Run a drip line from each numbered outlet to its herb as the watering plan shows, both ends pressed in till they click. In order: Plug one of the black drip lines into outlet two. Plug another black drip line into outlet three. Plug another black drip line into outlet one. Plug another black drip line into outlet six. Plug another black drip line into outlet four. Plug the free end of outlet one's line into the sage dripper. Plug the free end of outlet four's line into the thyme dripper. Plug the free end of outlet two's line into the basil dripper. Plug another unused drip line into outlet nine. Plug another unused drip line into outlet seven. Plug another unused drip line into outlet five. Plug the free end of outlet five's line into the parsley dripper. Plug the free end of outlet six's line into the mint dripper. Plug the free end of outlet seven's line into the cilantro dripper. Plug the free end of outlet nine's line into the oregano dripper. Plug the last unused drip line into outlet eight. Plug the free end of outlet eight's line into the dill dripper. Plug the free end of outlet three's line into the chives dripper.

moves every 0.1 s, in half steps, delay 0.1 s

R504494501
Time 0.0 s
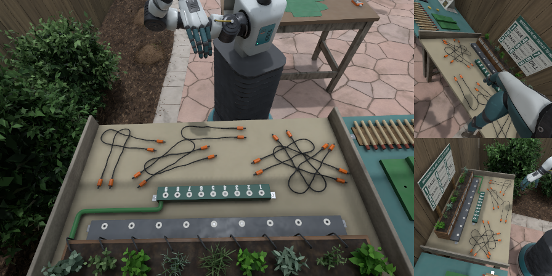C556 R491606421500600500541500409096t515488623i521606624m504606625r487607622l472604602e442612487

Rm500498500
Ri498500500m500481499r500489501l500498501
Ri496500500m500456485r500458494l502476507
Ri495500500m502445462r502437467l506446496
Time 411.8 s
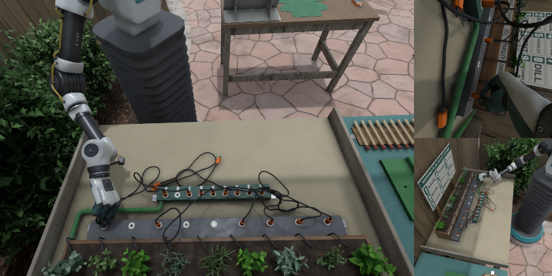C556 R408674292459556428584493446000t512544623i515563626m507544568r490541560l479540554e366629403

R502496502t503482501i500505500m499500502r500499505
R505492507t501485500i500505500m499500502l500500502
R509490514t500492500i500504500m500500502r500500503
R512488521t500498500i500501500m500500502
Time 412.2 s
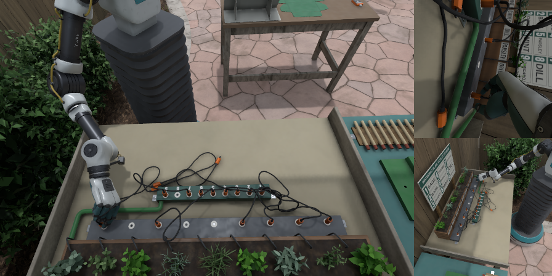C556 R408673292458557429584495446014t515527624i515567625m506544570r490540565l479540557e366629403

R512486529m500500502l500500501
R506484538m500500502
R499484545m500500502l500499501
R490484549m500500502
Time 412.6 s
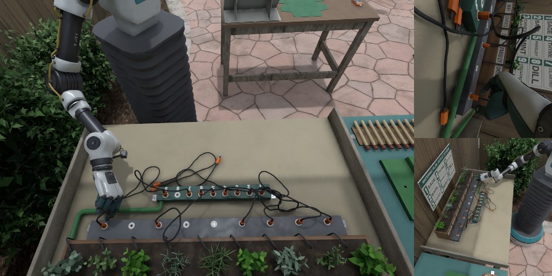C556 R410671298458557429584495446015t515526624i515568625m506543572r490540567l478540558e363629406

R484484548r500500499
R482486545l500500501
R483488541
R487488534l501500501
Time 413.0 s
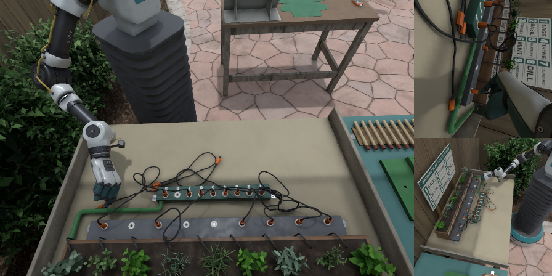C556 R407669307458557429584495446015t515526624i515568625m506543574r490540566l478540559e353624408

R490490529
R494492519
R497494514
hold
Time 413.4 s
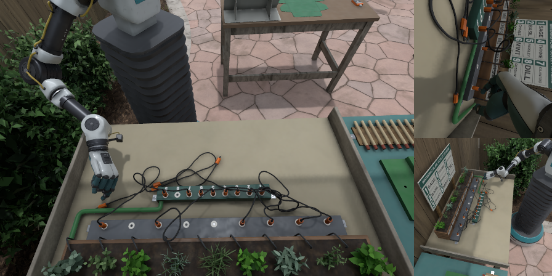C556 R404667312458557429584494446015t515526624i515568625m506543574r490540566l479540560e347618409

hold
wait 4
R504498501
hold
hold
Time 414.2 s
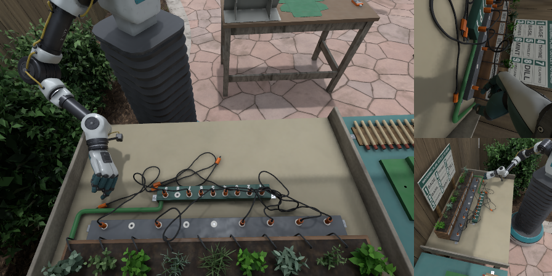C556 R404667313458557429584495446015t515526624i515568625m506543574r490540566l479540560e346618409

R502498500
hold
R502490500
R502474500
R503462503501502496500
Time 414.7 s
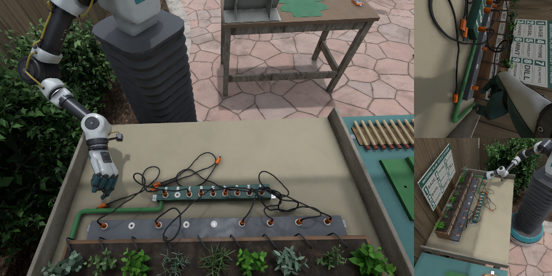C556 R404666313458557429584495446015t515526624i515568625m506543574r490540566l479540560e346618409

R505456505502510492500
R509466508501520484500
R512482511501530476500
R514496513502536472500
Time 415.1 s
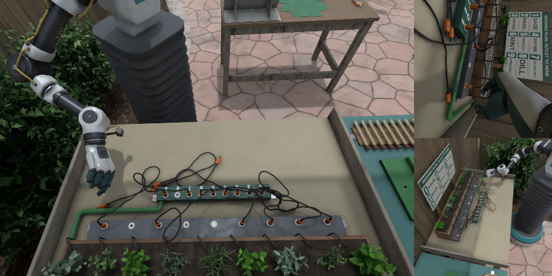C556 R405660314456561434578489438015t515526624i515568625m506543574r490540566l479540560e343612405

R515504515502540470500
R515510515502544470500
R516516514502544470500
R517530508503540474500
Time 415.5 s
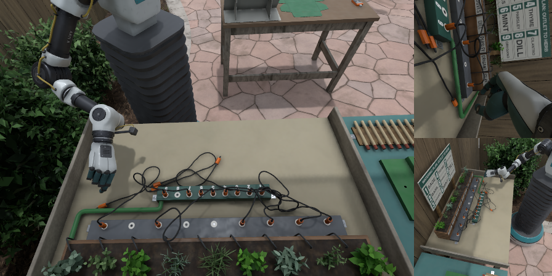C556 R407662317454572448554476419015t515526624i515568625m506543574r490540566l479540560e352624411

R517550497502532480500
R517564489501520486500
R514566484
R509552486
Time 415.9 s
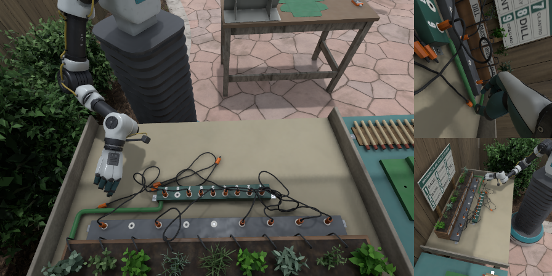C556 R410673317455579458533471410015t515526624i515568625m506543574r490540566l479540560e366635415

R504538491
R503520495
R502508500
hold
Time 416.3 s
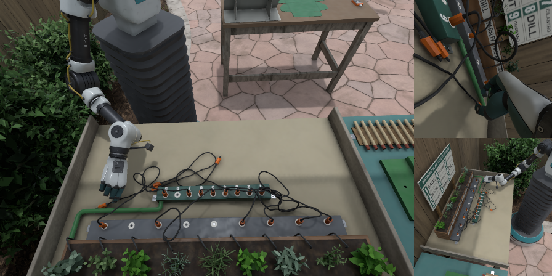C556 R411680315455579458533471410015t515526624i515568625m506543574r490540566l479540560e372638416

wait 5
R500496500
hold
hold
hold
Rt500505500i500495500
R502500502
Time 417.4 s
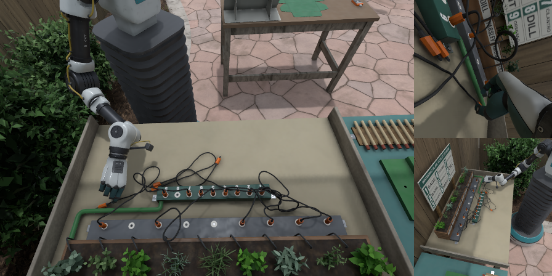C556 R411680315455579458534471410015t515526624i515568625m506543574r490540566l479540560e372638416

R502502502t500505500i500495500
R502504500t500503499i500496499
R502506498t501507498i501492498m500500497r500500497l500500498
R504508499t500501500i500498500m499500500r499500500l500499500
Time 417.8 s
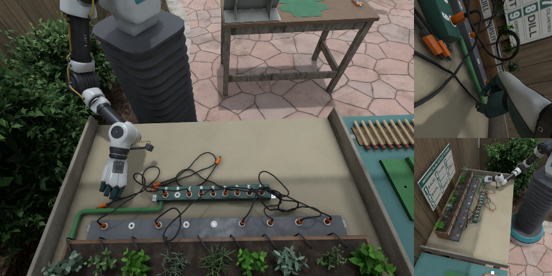C556 R411681315455579458534471410007t515531624i516563625m506543574r490540566l479540560e372638417

R504508499t500504499i500496499m500500499r500500499l500500499
R502508498t499497501i499504501m500500502r500500501l500500501
R502508498r500500501
R502510498
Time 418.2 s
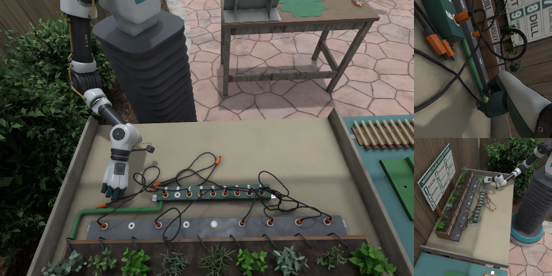C556 R411683314455579458533471410001t516535623i516559624m506543573r490540565l479539559e373639417

R502510498t500502500i500498500
R502508498t500504500i501496500
R502508498t501504500i501496500
R500508498t502503500i501496500
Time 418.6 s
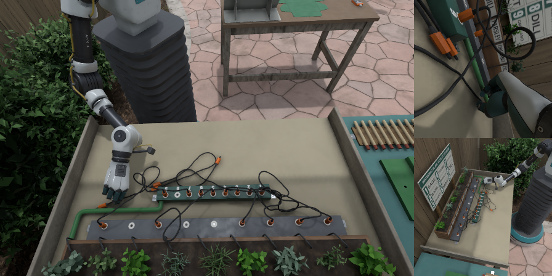C556 R411685314455578458534471410002t513535624i516560625m506543574r490540566l479539560e375639417

Rt503503501i500496500
Rt503502501i500496500
Rt503502501i500496500
Rt503504501i500495500
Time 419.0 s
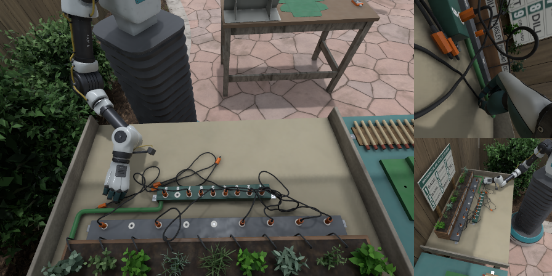C556 R411686313455578458534471410000t512539624i516555626m506543574r490540566l479539560e375639416

R500502500i501495499
Rt504506500i501494499
Rt504506500
Rt504506498i501493498m500500499r500500499l500500499
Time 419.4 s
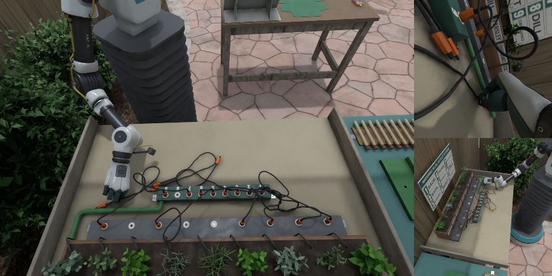C556 R411686313455578458534471410000t511541625i516554626m506543574r490540566l479539560e375639416

Rt504511496i502488496m500500497r500500497l500500497
R500500502t505515495i503484494l501500497
R501496506i503484494m500500497r500500497
R501492516m500500497r500500497l501501498
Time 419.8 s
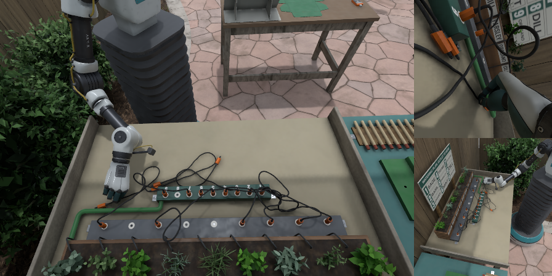C556 R411686313455579458533471410000t512544624i517553626m506544572r490540564l479539557e375639416

R498494528m500500497l500500498
R496496538t502509497i499488496m500500497r500500497l500500498
R497496542t502506498i499491497m500500497r500500497l500500498
R496496546m500500497r500501498l500501498
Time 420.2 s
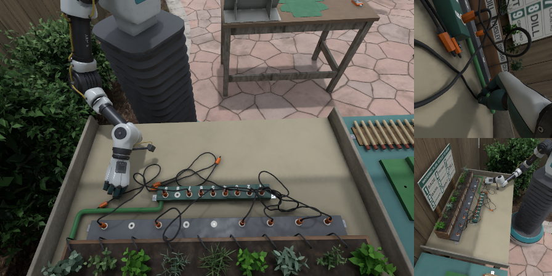C556 R411685318455579458533471410000t513544625i519553626m506544568r490540561l479540555e372639420

R496498546
R497498544m500501500r500502500
R496498540l500500501
R497498532m500500501
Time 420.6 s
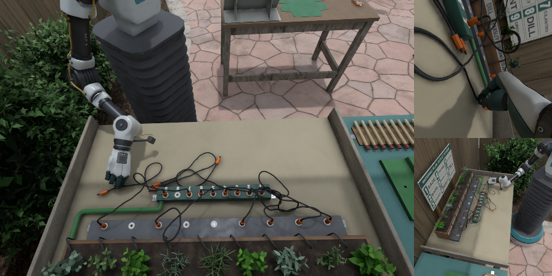C556 R410685327455579458534471410000t511543625i518551626m506544566r490541559l478541553e368640426

R499498522
R499498512t504506498i500495498m500500501r500500501
Rt504497500i499504500m500500504r500499503l501499502
Rt504487500i498515501m500500506r500499505l501498503
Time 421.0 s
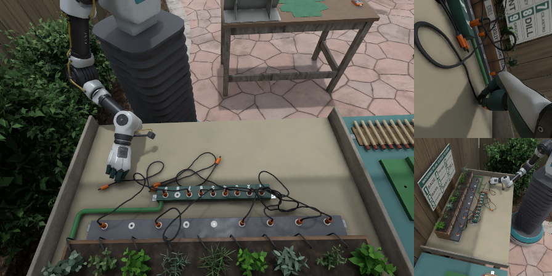C556 R409685332455579458534471410000t512542625i517550625m506544567r490542559l478541554e366639429

R502496500t504485499i498515500m500500506r499500504l500499502
Rt502486499i498517499m500500504r499500503l500500502
Rt502488500i499508499r500500502l500500502
Rt502490500
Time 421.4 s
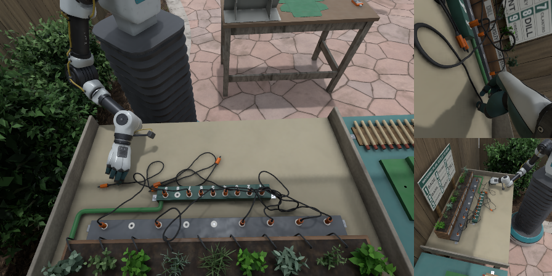C556 R409685332455579458534471410008t514531624i516564625m506544574r490541564l478539557e366639429

Rr500499501l500500502
Rt503492501
R502498502
R502494502
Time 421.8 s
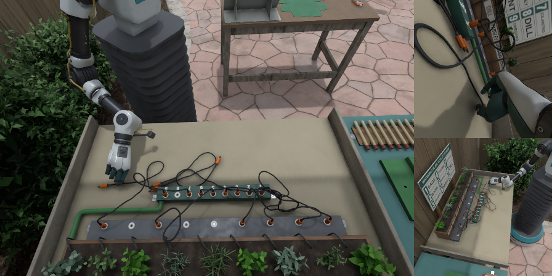C556 R409685332455579458534471410015t514526623i515568625m506544574r490540566l478539559e366639429

R502490502t504495502
R502484500
R502476500
R502474500t499503500
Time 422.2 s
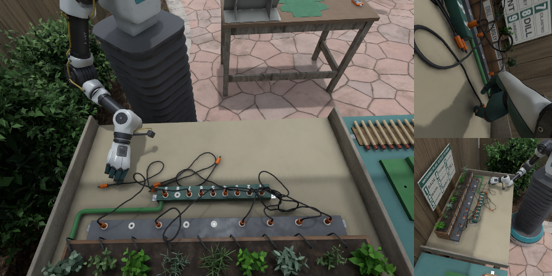C556 R409683332455579458533471410020t517521625i515568625m506544574r490540566l478539559e365639429

R502476500t498505499
R502484500
Rt499503500
hold
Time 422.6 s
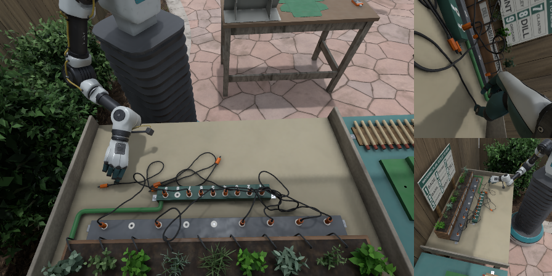C556 R409679332455579458534471410016t516524624i515568625m506544574r490540566l478539559e364638428

hold
hold
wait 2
R502482500
R502466500502500502500
